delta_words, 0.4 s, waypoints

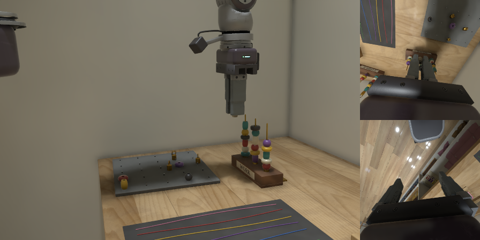R -231 70 127, 0 100 0, 49 0 87, 94. L 110 129 684, -2 100 0, -27 0 96, 12. Base. Camera 291, -1 21 98, 100 4 0

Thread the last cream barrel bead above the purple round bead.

R right 0 tipaway 0 L right 59 up 4 near 17 tipaway 0 close 12 B500500500
